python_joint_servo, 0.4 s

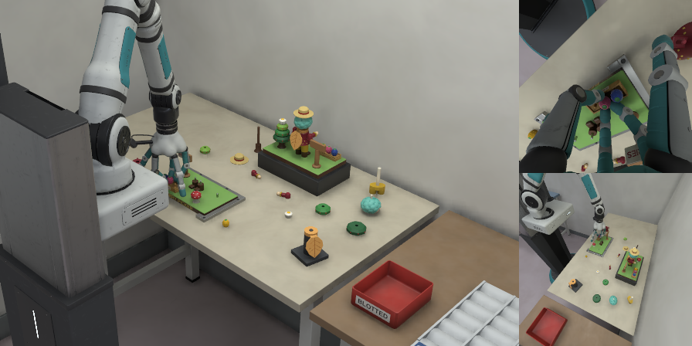R joints -28 31 127 -2 24 31, 410 180 45, -3 -3 -100, 100 -3 -2, 16, tips 0 -16 146, 98 -32 141, 9 12 146, -10 14 146, -92 -30 144. Torso joints 710. Base. Camera -803 -1252 1176, 64 57 -51, 67 -74 2
arm.servo_j([-0.483, 0.542, 2.221, -0.040, 0.414, 0.548])
arm.gripper.move(0.016)
arm.move_thumb(0.000, -0.016, 0.146)
arm.move_index(0.098, -0.032, 0.141)
arm.move_middle(0.009, 0.012, 0.146)
arm.move_ring(-0.010, 0.014, 0.146)
arm.move_little(-0.092, -0.030, 0.144)
torso.move(0.710)
base.move(0.000, 0.000, 0.000)

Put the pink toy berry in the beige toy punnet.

arm.servo_j([-0.483, 0.532, 2.223, -0.038, 0.423, 0.546])
arm.gripper.move(0.021)
arm.move_thumb(0.000, -0.019, 0.146)
arm.move_index(0.097, -0.032, 0.142)
arm.move_middle(0.010, 0.014, 0.145)
arm.move_ring(-0.012, 0.016, 0.146)
arm.move_little(-0.092, -0.031, 0.144)
